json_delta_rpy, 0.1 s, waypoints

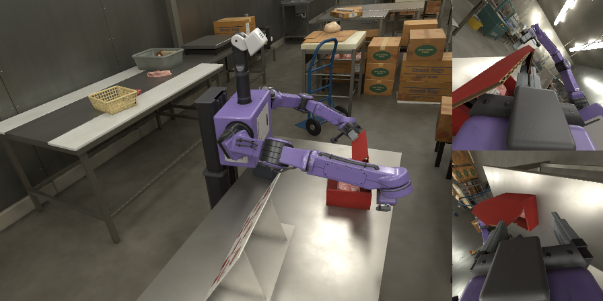R 609 -334 194, -4 71 -70, 4 -70 -71, 94. L 525 19 201, 20 -97 15, -72 -4 69, 6. Base. Camera 494 -1271 883, -35 80 -49, 93 34 -12

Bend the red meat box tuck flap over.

{"right": {"position": {"x": 0.2, "y": 0.2, "z": 0.1}, "rotation": {"roll": 0.0, "pitch": 0.5, "yaw": -0.2}, "grip": 0.57}, "left": {"position": {"x": -2.9, "y": 3.5, "z": 7.2}, "rotation": {"roll": -0.5, "pitch": 9.8, "yaw": -0.5}, "grip": 0.43}, "base": {"forward": 0.3, "left": 0.0, "turn_left": 0.0}}
